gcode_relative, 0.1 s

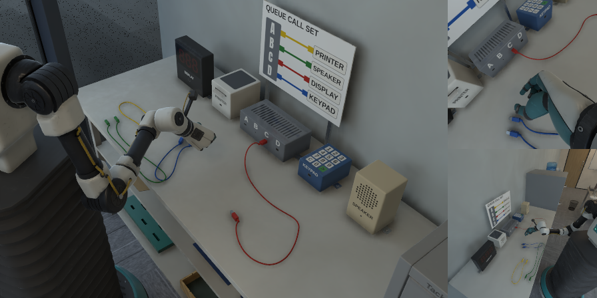R 479 -343 96, 71 31 -63, 4 -91 -41, 13, tips 15 27 124, 15 67 125, 7 44 74, -10 41 66, -21 39 60. Base. Camera -667 -899 1119, 70 29 -65, 39 -92 0

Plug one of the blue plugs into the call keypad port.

G91 G1 X0.0 Y0.0 Z0.0 A0.0 B0.0 C0.0 S12.9
M100 (base) 0.7 21.8 0.7
